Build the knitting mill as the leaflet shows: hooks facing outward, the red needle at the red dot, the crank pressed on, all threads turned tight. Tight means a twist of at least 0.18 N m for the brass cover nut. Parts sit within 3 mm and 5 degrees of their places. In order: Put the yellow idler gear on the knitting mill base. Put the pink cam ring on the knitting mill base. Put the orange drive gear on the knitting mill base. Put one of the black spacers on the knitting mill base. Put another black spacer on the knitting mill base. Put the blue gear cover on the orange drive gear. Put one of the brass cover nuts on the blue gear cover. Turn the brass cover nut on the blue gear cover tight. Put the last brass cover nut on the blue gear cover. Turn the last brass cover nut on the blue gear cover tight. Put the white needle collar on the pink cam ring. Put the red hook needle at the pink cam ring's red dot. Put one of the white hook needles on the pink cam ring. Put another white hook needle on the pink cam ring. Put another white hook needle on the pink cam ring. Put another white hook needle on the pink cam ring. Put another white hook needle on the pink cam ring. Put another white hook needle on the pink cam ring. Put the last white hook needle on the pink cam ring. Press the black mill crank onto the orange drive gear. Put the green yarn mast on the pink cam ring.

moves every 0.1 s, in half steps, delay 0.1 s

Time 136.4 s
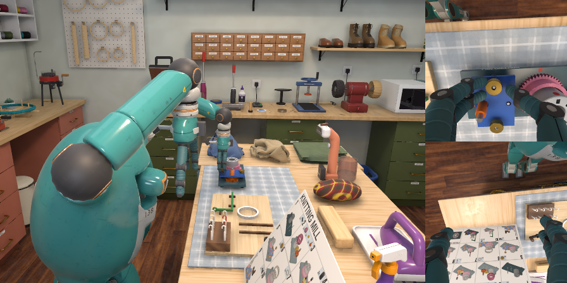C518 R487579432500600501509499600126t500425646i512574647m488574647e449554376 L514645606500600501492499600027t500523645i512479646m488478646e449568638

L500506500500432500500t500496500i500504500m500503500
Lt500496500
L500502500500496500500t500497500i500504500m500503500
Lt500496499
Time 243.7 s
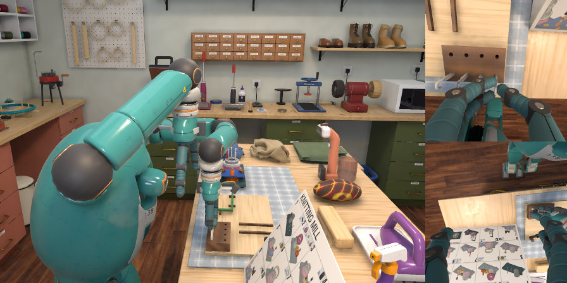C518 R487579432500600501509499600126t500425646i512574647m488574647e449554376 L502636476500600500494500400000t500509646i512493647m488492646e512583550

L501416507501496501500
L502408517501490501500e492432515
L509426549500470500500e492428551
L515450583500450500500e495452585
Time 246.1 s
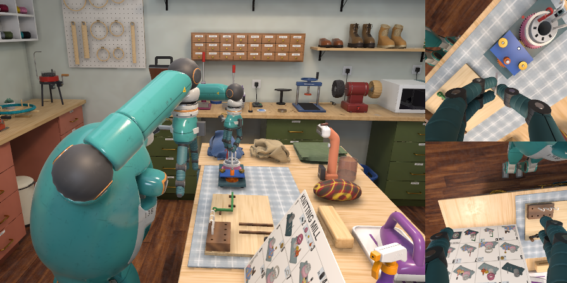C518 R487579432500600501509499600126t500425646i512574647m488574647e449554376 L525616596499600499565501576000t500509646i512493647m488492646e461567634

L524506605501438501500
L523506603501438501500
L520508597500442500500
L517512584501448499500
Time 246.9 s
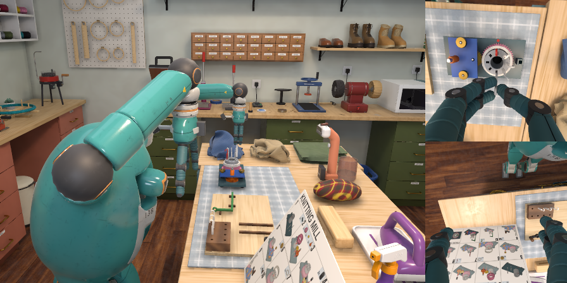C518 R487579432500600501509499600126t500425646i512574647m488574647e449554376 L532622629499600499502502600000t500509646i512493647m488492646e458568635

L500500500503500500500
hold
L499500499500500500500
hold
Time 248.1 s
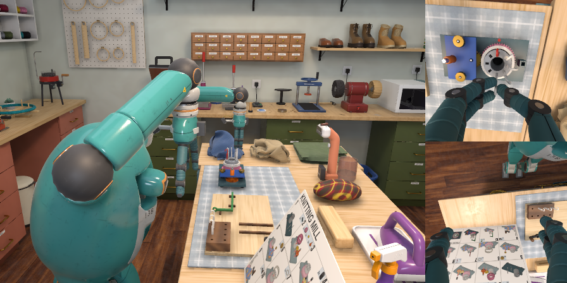C518 R487579432500600501509499600126t500425646i512574647m488574647e449554376 L532627628498600498501502600000t500509646i512493647m488492646e458570635

L500516500
L500508500
hold
hold
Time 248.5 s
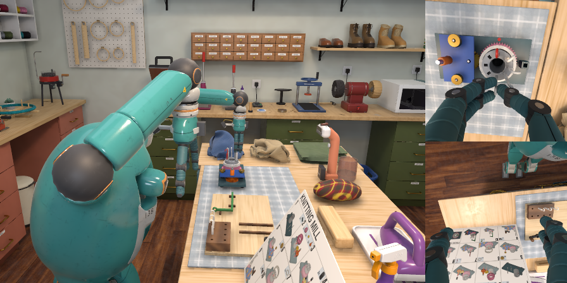C518 R487579432500600501509499600126t500425646i512574647m488574647e449554376 L532630629498600498501502600000t500509646i512493647m488492646e458570636

hold
Lt500499499i500501499m500501500
Lt500501500i500501500m500501500
Lt500502500i500498500m500498500
Lt500502500
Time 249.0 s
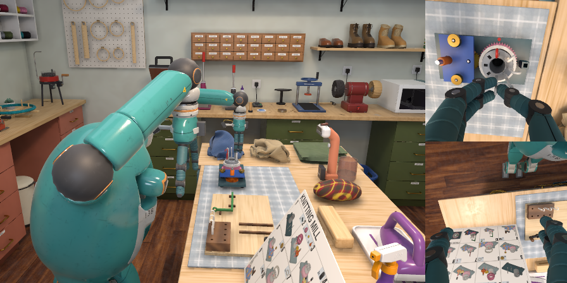C518 R487579432500600501509499600126t500425646i512574647m488574647e449554376 L532630628498600498501502600000t500510645i512493647m488492647e458570636

Li500498500
hold
L500494500
L499480501
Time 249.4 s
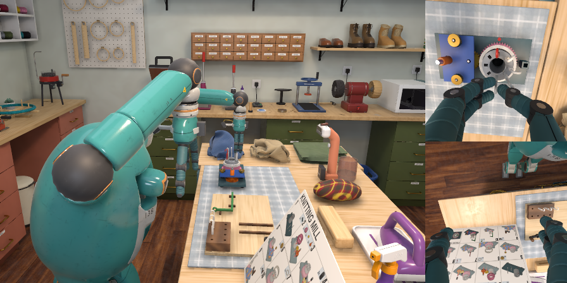C518 R487579432500600501509499600126t500425646i512574647m488574647e449554376 L532630628498600498502502600003t500510645i512491647m488490646e458570635

L496466490500506500500i500499500m500501500
L493456468500520500500
L488464438500538500500t500502500i500497499m500499500
L481484413500554500500
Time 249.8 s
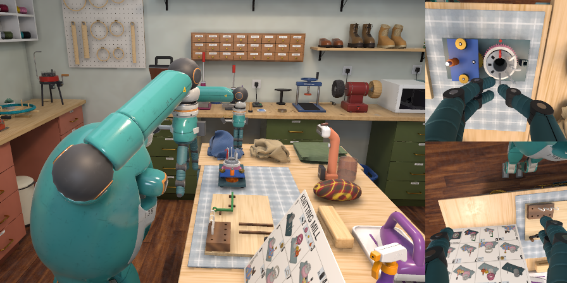C518 R487579432500600501509499600126t500425646i512574647m488574647e449554376 L531623624498600498512502599004t500511645i512490647m488490646e458568635

L477500400500564500500i500498500m500498500
L477506397500568500500e516494491
L478508394500568500500
L478506394500566500500
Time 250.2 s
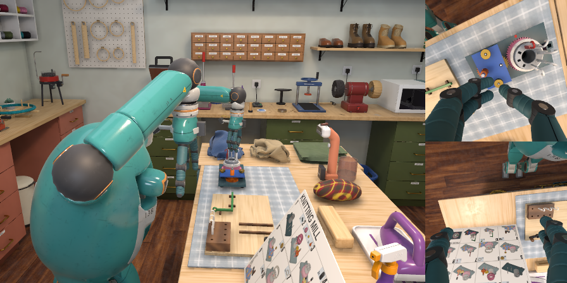C518 R487579432500600501509499600126t500425646i512574647m488574647e450554376 L526622602497600500557501582007t500513645i512488647m488489647e461568634

L478508394500566500500
L479506395499568499500
L477508397499568499500
L477506397500566500500
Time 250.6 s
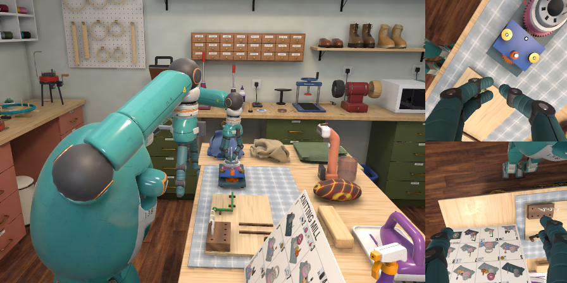C518 R487579432500600501509499600126t500425646i512574647m488574647e450554376 L522624578499600501590501543008t500513645i512488647m488489647e471569629

L479506395499566501500e565504458
L479506395499566501500
L479508395500568500500
L479508395499568499500
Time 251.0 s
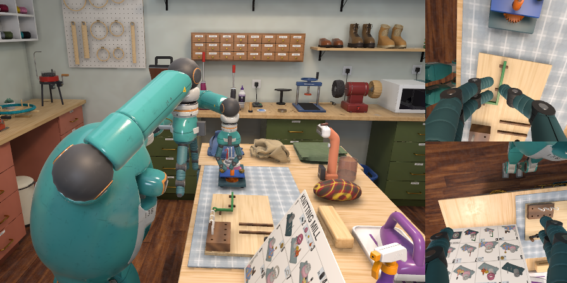C518 R487579432500600501509499600126t500425646i512574647m488574647e449554376 L517625554499600502600501493008t500513645i512488647m488489647e487571619

L479506395497566500500
L477506397499566501500
L477506397500566500500e559506413
L478506394499566499500e553504407
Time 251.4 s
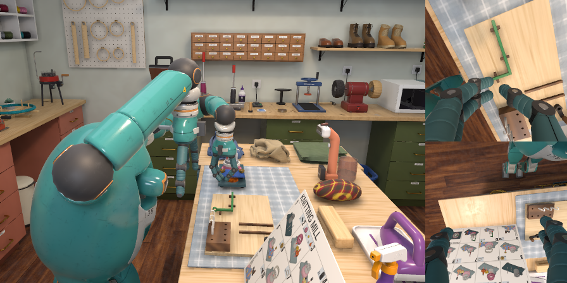C518 R487579432500600501509499600126t500425646i512574647m488574647e449554376 L512627531500600502583501444008t500513645i512488647m488489647e501574601

L480508394497566500500e546508405
L479510395499566501500
L479504395499568501500
L479506395499568501500
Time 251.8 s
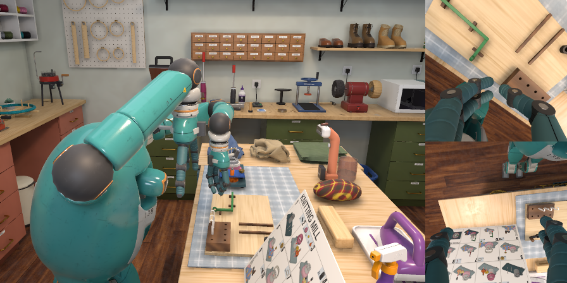C518 R487579432500600501509499600126t500425646i512574647m488574647e449554376 L507628507500600501545501411008t500513645i512488647m488489647e510576578

L480508400499564501500
L481510407500558500500
L485516433499544499500
L492522467497522500500
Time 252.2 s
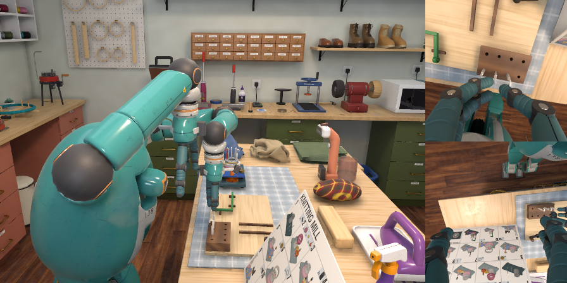C518 R487579432500600501509499600126t500425646i512574647m488574647e449554376 L503631486500600501500501400008t500513645i512488647m488489647e512578558

L499520490497508500500
L501510499
hold
hold
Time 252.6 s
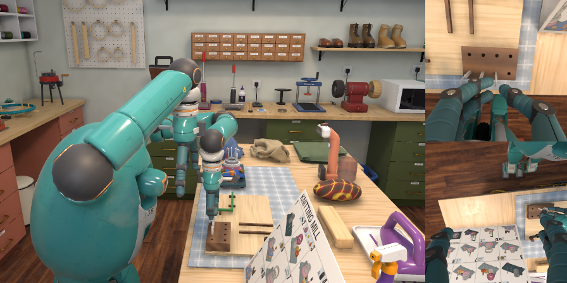C518 R487579432500600501509499600126t500425646i512574647m488574647e449554376 L502634483500600500493500400008t500513645i512488647m488489647e513580557

L500512500
L500524500500498500500
L500530500
L500526500
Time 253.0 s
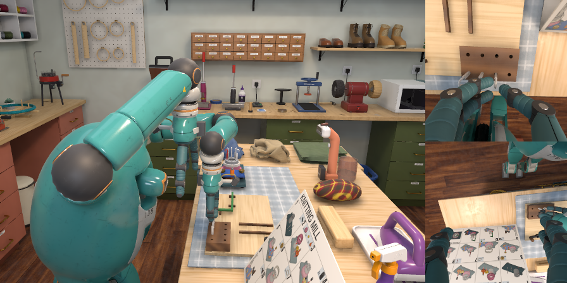C518 R487579432500600501509499600126t500425646i512574647m488574647e449554376 L502637483500600500494500400008t500513645i512488647m488489647e513582557

L500516500
hold
hold
Lt500496500i500505500m500504500
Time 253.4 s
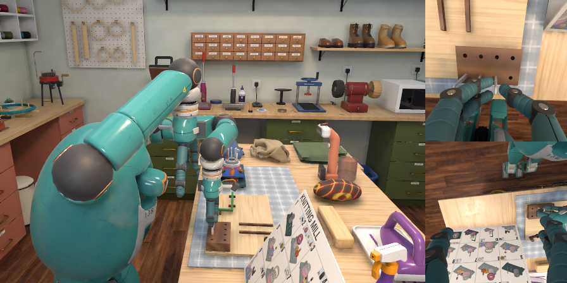C518 R487579432500600501509499600126t500425646i512574647m488574647e449554376 L502640483500600500494500400008t500513645i512488647m488489647e513583557

Lt500495500i500506500m500505500
hold
Lt500495500i500505499m500505500
Lt500498499i500502499m500501499
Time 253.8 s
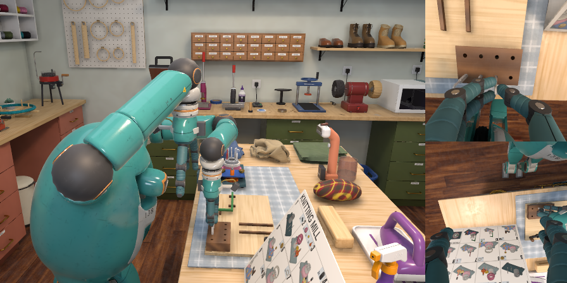C518 R487579432500600501509499600126t500425646i512574647m488574647e449554376 L502640483500600500494500400000t500509646i512493647m488492647e513583557

Lm500501499
hold
hold
hold
L500488500
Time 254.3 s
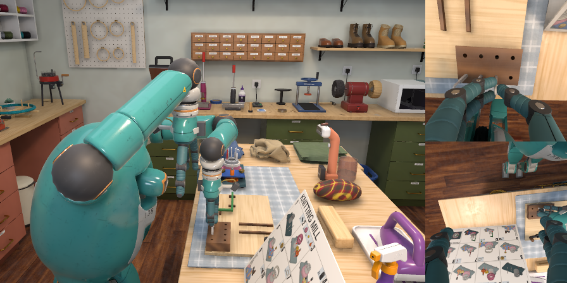C518 R487579432500600501509499600126t500425646i512574647m488574647e449554376 L502640483500600500494500400000t500509645i512493647m488492646e513583557

L499472501
L500452500
L500434500
L501416507500498500500
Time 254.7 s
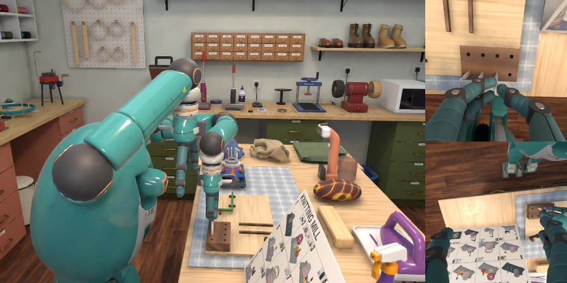C518 R487579432500600501509499600126t500425646i512574647m488574647e449554376 L502632483500600500494500400000t500509645i512493647m488492646e512578557

L502408517500492500500
L509426549501476501500
L517450582501462501500
L521474602500454500500
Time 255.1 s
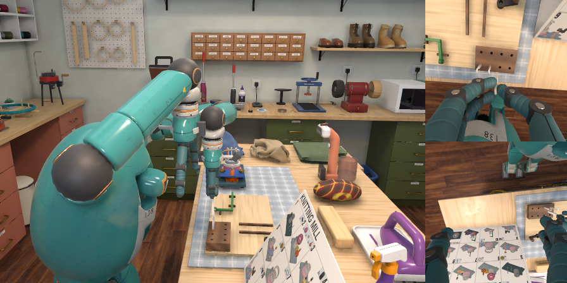C518 R487579432500600501509499600126t500425646i512574647m488574647e449554376 L504615491500600500507500400000t500509645i512493647m488492646e511569567

L521488605501450499500
L521494605503448500500e473490602
L520498606501450501500e464492604
L520504606500450500500
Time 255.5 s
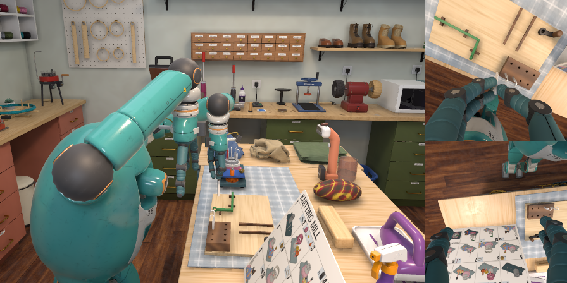C518 R487579432500600501509499600126t500425646i512574647m488574647e449554376 L509612514500600500544500410000t500509645i512493647m488492646e505567591

L521506605500450500500
L523504603501450501500
L521506605503450500500
L521506605503450500500
